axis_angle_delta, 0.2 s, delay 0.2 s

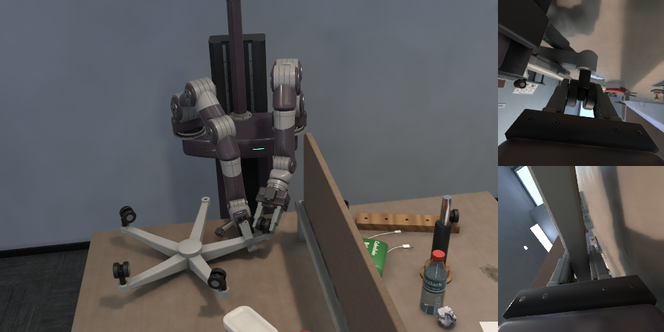R 570 43 61, 98 22 1, -4 21 -98, 31. L 564 88 116, 76 -32 -56, 39 92 0, 45. Base. Camera 2008 120 1146, -87 -4 -49, -2 100 -5

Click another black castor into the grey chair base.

right position: -0.1 0.0 0.0; rotation: 0.22 0.93 -0.30 0.1; gripper: 5.0
left position: 0.0 0.0 0.1; rotation: 0.06 0.96 -0.28 0.2; gripper: 6.0
base: 0.0 0.0 0.0
